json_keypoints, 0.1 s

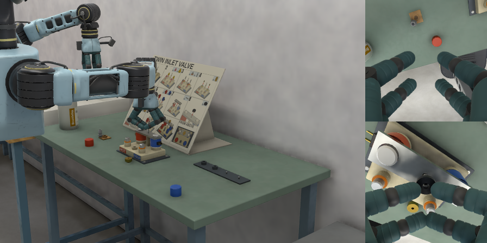R 502 53 860, -4 -4 -100, 65 -76 0, 8, tips 19 -12 109, 19 12 109, -19 6 109, -19 -6 108. L 402 284 1033, 0 0 -100, -17 -99 0, 24, tips 19 20 131, 19 -20 131, -19 -19 131, -19 19 131. Base. Camera -226 -1439 1354, 49 83 -27, 86 -51 -1
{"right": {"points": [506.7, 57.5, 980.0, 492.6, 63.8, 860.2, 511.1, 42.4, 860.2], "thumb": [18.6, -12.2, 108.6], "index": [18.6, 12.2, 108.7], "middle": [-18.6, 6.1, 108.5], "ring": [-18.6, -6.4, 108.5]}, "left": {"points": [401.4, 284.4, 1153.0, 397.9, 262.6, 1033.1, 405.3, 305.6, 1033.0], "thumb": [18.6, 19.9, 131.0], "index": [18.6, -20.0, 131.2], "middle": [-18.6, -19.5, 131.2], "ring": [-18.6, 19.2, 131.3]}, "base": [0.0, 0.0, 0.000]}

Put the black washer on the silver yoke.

{"right": {"points": [506.0, 57.3, 977.4, 494.6, 60.5, 857.5, 507.7, 45.4, 857.6], "thumb": [18.5, -11.0, 107.5], "index": [18.6, 10.1, 106.8], "middle": [-18.6, 3.8, 106.8], "ring": [-18.6, -4.1, 106.8]}, "left": {"points": [401.5, 284.4, 1153.0, 397.9, 262.5, 1033.1, 405.4, 305.8, 1033.0], "thumb": [18.6, 20.0, 131.8], "middle": [-18.6, -19.1, 131.4], "ring": [-18.6, 19.5, 131.3]}, "base": [0.1, 0.0, 0.000]}
